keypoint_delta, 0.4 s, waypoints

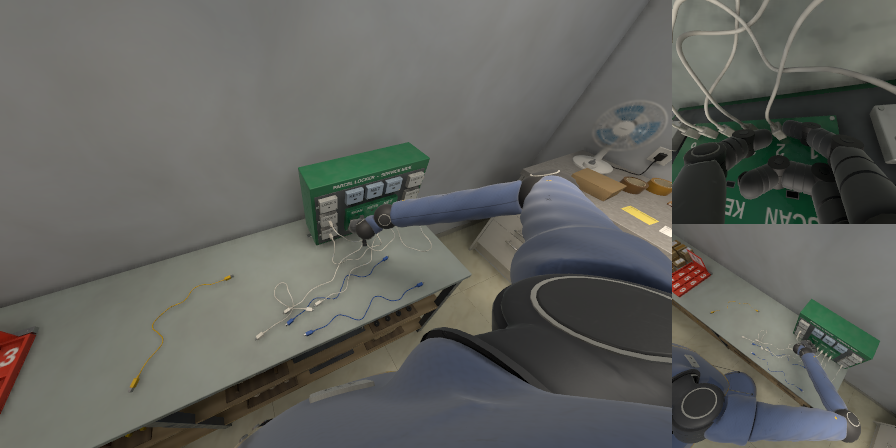R 113 811 750, 1 68 73, -100 6 -4, 0, tips 0 -27 173, 15 7 174, -15 -25 119. Base. Head -24 47. Camera 926, 0 73 68, 100 0 0

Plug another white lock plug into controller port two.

R500500500505501501496501501t500496497i500506505m500500500 B500500500
